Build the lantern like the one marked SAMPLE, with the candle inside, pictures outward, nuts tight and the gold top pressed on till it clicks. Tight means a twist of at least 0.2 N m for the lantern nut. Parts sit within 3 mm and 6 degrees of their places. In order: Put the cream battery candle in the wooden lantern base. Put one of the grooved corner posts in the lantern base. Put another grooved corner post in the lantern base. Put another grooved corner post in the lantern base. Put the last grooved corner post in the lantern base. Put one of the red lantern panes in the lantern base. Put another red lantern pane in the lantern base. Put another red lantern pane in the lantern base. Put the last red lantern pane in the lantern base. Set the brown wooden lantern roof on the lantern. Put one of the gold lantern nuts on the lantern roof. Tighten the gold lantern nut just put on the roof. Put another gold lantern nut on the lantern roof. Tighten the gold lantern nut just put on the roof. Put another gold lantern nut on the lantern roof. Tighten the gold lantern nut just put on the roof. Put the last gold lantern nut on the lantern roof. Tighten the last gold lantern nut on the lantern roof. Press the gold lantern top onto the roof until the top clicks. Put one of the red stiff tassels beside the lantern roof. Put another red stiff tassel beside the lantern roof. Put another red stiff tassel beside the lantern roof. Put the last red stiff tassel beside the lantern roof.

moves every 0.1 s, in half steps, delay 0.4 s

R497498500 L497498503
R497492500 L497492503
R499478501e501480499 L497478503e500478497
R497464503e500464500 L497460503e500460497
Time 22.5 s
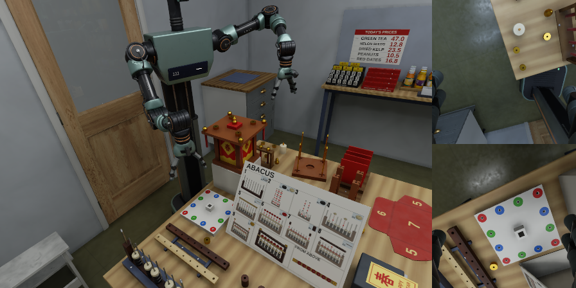C531 R459652450500600500587500550126t500425646i512574647m488574647e421618515 L584618564500600500413500450126t500575645i512426647m488426647e575528637

R497454503e500454500 L496450504e500450497
R494456503e500456497 L496454504e500452497
R496466501e499460499 L496466504e501454493
R497482500 L497482503
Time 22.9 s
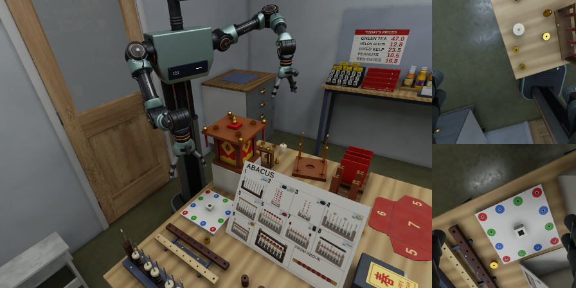C531 R459649449500600500587500550126t500425646i512574647m488574647e421617515 L584615564500600500413500450126t500575645i512426647m488426647e575527637

hold
hold
hold
hold
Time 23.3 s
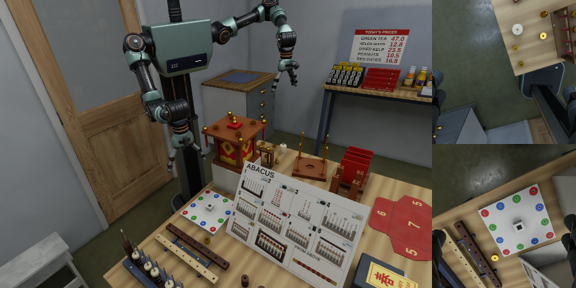C531 R459641450500600500587500550126t500425646i512574647m488574647e421608515 L584607564500600500413500450126t500575645i512426647m488426647e575518637

R497484503493500496500
R496470501486500491500
R496452501479500487500
R496442501473500484500
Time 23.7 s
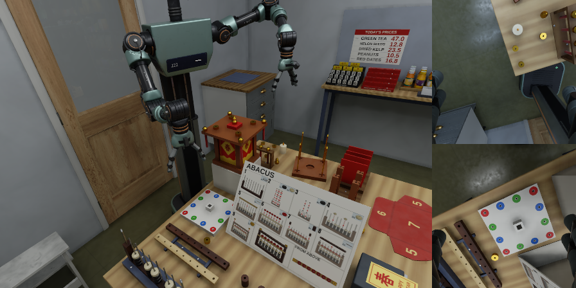C531 R459641449500600500587500550126t500425646i512574647m488574647e421607515 L584607564500600500413500450126t500575645i512426647m488426647e575517637

R496434504469500483500
R496432504472500483500
R496426504472500483500
R494426503472500483500
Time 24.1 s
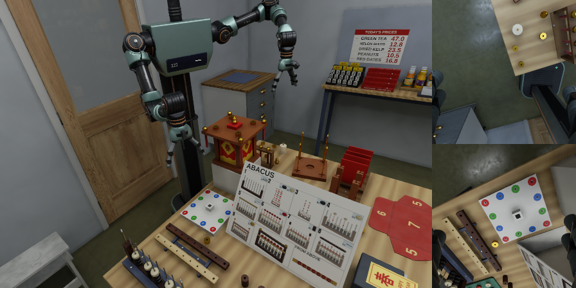C531 R459634449507599488587500550126t500425646i512574647m488574647e419609518 L584607564500600500413500450126t500575645i512426647m488426647e575517637

R493430504473500484500
R493436504475500486500
R496452504479500490500
R496466504484500493500
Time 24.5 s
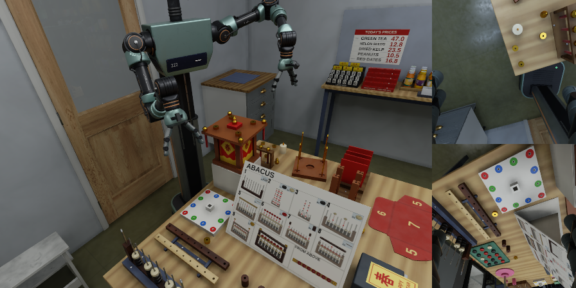C531 R459617450520592465587500550126t500425646i512574647m488574647e415613524 L584607564500600500413500450126t500575645i512426647m488426647e575517637

R497484503492500494500
hold
hold
hold
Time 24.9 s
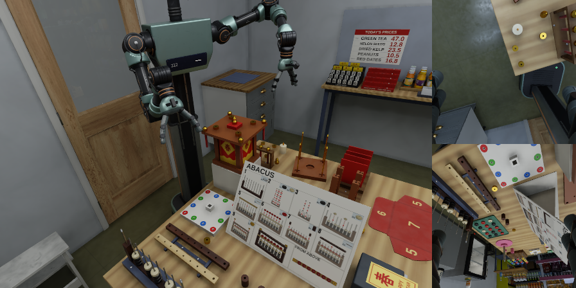C531 R459607450527584453587501550126t500425646i512574647m488574647e414614526 L584607564500600500413500450126t500575645i512426647m488426647e575517637

hold
hold
R496498501 L493494504
R494498500
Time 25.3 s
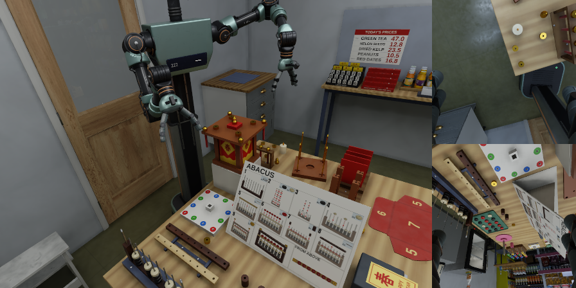C531 R459606450528582451587500550126t500425646i512574647m488574647e414614527 L584607564500600500413500450126t500575645i512426647m488426647e575517637

hold
R496498501
hold
hold
B499504499
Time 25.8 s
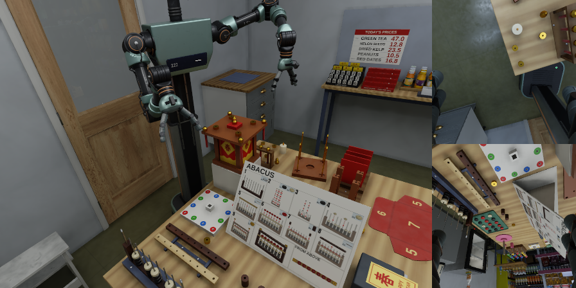C531 R458606450528582451587500550126t500425646i512574647m488574647e413614527 L584607564500600500413500450126t500575645i512426647m488426647e575518637

B496514498
B492528496
B489541494
B486551493
L511502517 B484558492
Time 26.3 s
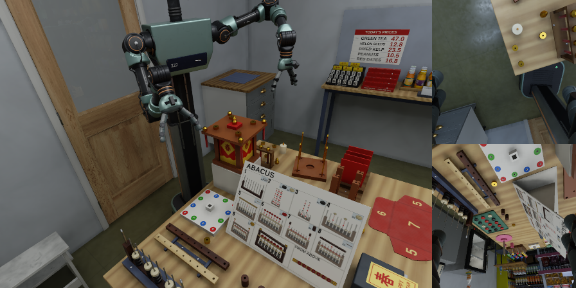C531 R458606450528582451587500550126t500425646i512574647m488574647e414614527 L584606564500600500413500450126t500575645i512426647m488426647e576518638

B483561491
B483562491
B484559491
B486552492
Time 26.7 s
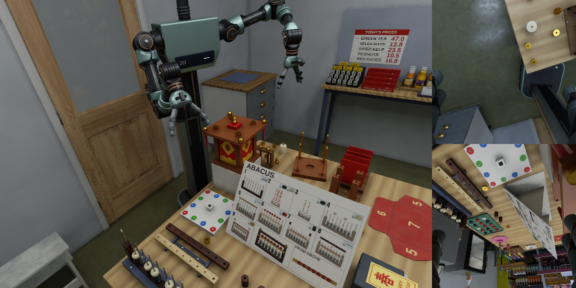C531 R469606463527582450587500548126t500425646i512574647m488574647e424614539 L596606575500600500412500452126t500575645i512426647m488426647e588518647

B489544493
B491534495
B494521497
B497509499
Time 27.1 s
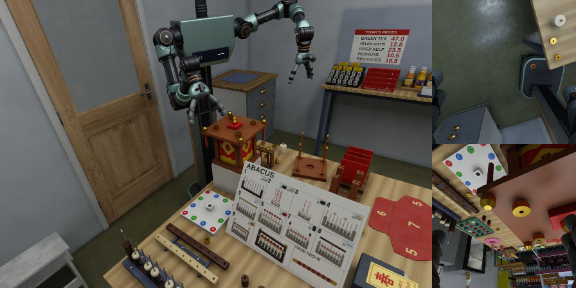C531 R485606482526582449589501546126t500425646i512574647m488574647e441614559 L615607591500600500411500454126t500575645i512426647m488426647e608518662

B499503496
B498504490
B496509482
R503496506 B494514476
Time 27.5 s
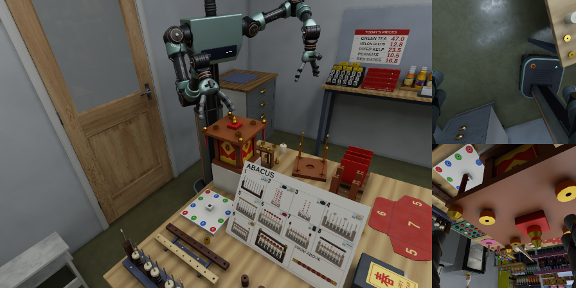C531 R493606491525582449589501545126t500425646i512574647m488574647e451614569 L625607598499600500411499455126t500575645i512426647m488426647e620517670

B492519469
B490522462
B489525456
B488529449
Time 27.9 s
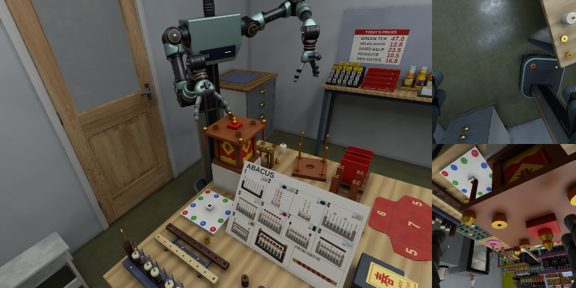C531 R487607491524582449591500542126t500425646i512574647m488574647e451614572 L623606593500600501409501459126t500575645i512426647m488426647e622518669

B487532444
B487534439
B486537434
B485540430
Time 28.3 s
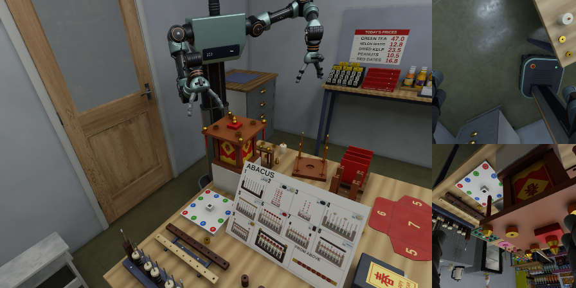C531 R477606502516582446596500529126t500425646i512574647m488574647e451614587 L625606585500600500404500471126t500575645i512426647m488426647e634518658

B483542425
B483545421
B483546420
B482547418
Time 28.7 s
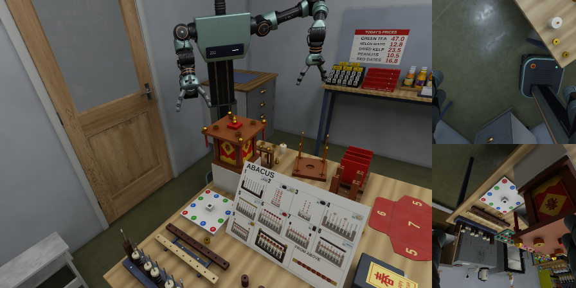C531 R464606515507582444599500513126t500425646i512574647m488574647e452614601 L624606573500600500401500487126t500575645i512426647m488426647e643518646

B482548415
B482550413
B482550412
B481550412
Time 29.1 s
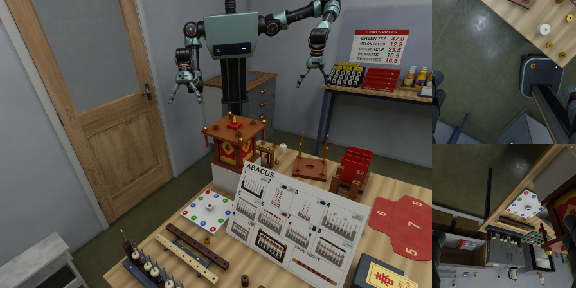C531 R451606538494582443599500490126t500425646i512574647m488574647e458614623 L620606557500600500401500510126t500575645i512426647m488426647e655518624

B481550411
B481550412
B482548416
B483547418
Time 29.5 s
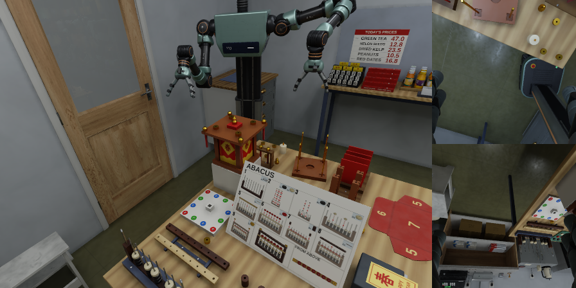C531 R443606564480582447594500465126t500425646i512574647m488574647e471614645 L611606541500600500406500535126t500575645i512426647m488426647e662518598

B483545420
B484543424
B484542426
B485540431
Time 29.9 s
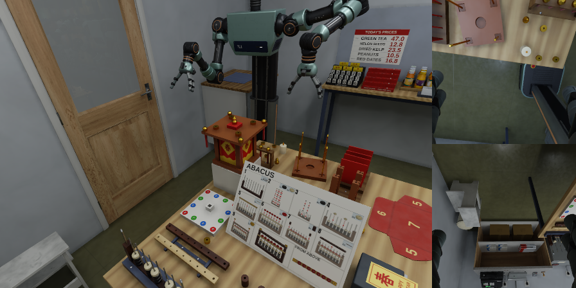C531 R442606593467582453582500443126t500425646i512574647m488574647e489614664 L598606528500600500418500557126t500575645i512426647m488426647e662518570

B485537435
B487532442
B487530445
B489527452
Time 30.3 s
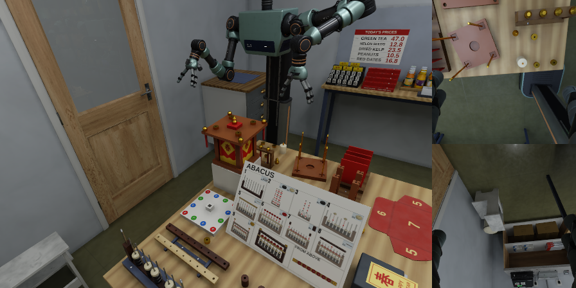C531 R447606620457582463565500424126t500425646i512574647m488574647e514614678 L583606518500600500435500576126t500575645i512426647m488426647e653518540

B490523459
B492520464
B493516471
B495512478
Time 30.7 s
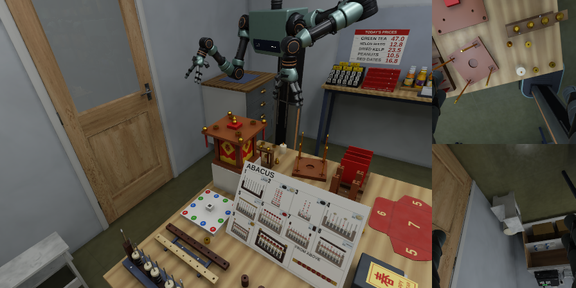C531 R453606635452582470554500416126t500425646i512574647m488574647e526614683 L573606515500600500446500584126t500575645i512426647m488426647e647518528

B496508485
B498504493
B498506501
B494515510
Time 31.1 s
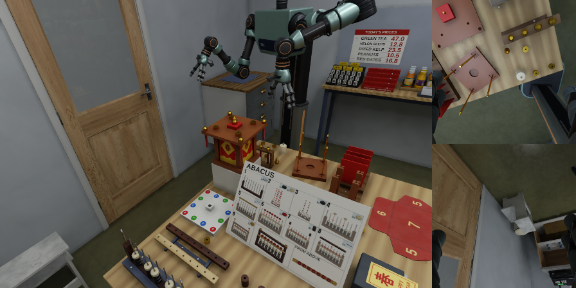C531 R459606644449582474546500411126t500425646i512574647m488574647e537614685 L566607513500600500455500589126t500575645i512426647m488426647e640518518

B488530518
B483543525
B480551530
B478555532
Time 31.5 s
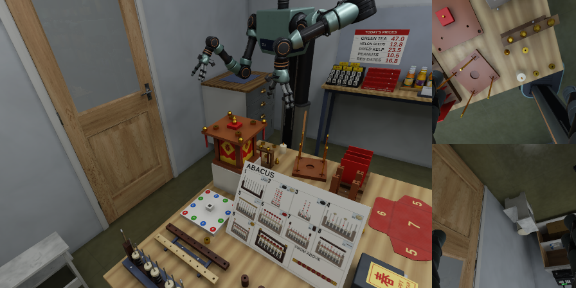C531 R460606644450582475545500411126t500425646i512574647m488574647e541614683 L567606512501600500455500589126t500575645i512426647m488426647e642518514

B479551530
B483541524
B489528517
B495514509
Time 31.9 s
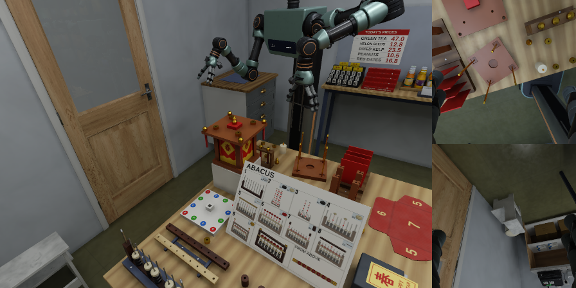C531 R480606616451582471552500415126t500425646i512574647m488574647e555614662 L596607493500600500448500585126t500575645i512426647m488426647e670519503

hold
hold
hold
R508494497500500500500
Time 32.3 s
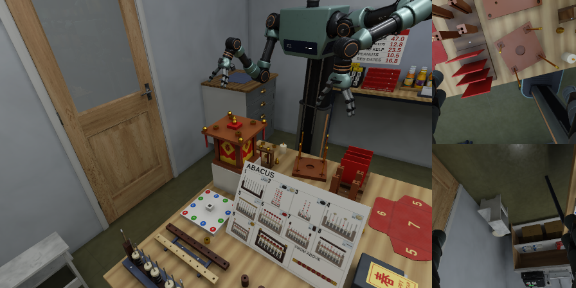C531 R493605599452582469556501417126t500425646i512574647m488574647e564614652 L617607483499600501444499583126t500575645i512426647m488426647e686517498

hold
hold
hold
hold
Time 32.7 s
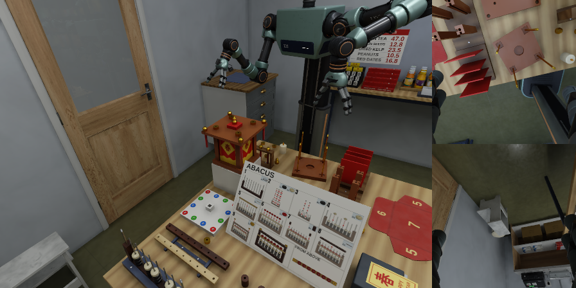C531 R490606601453583468556500417126t500425646i512574647m488574647e564614651 L614606485501600500444501583126t500575645i512426647m488426647e687517498

hold
hold
hold
L501500507503498503500
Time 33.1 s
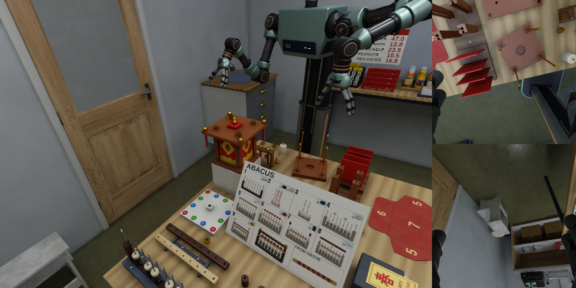C531 R492605600453582468556500417126t500425646i512574647m488574647e565614651 L616607484500600500444500583126t500575645i512426647m488426647e688518497

L496506518507494507500
L486510531514488511500
L474514545521480516500
L466516559527474518500
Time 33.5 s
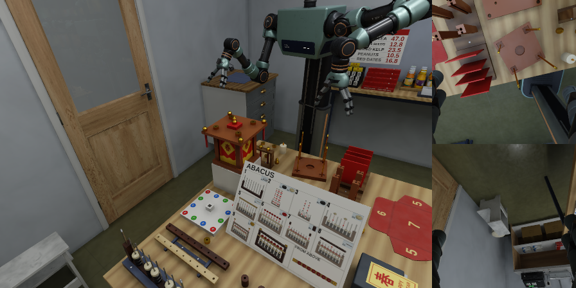C531 R491606600453582468556500417126t500425646i512574647m488574647e565614651 L615607484500600501443499582126t500575645i512426647m488426647e688518497

L457514571534468523500
L450510578544462527500
L443502579551454528500
L435494582557446528500
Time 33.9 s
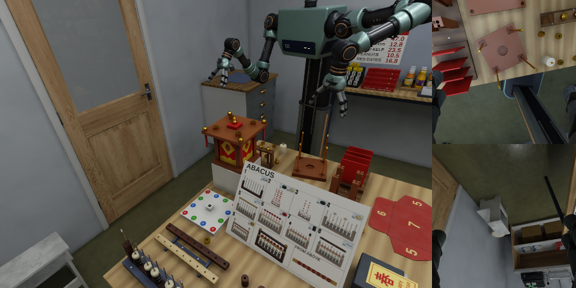C531 R492606600453583468556500417126t500425646i512574647m488574647e565614651 L610609491490599512436485575126t500575645i512426647m488426647e689521497

L429482579564440527500
L426468571573434526500
L426458556582430523500
L431452538589426519500
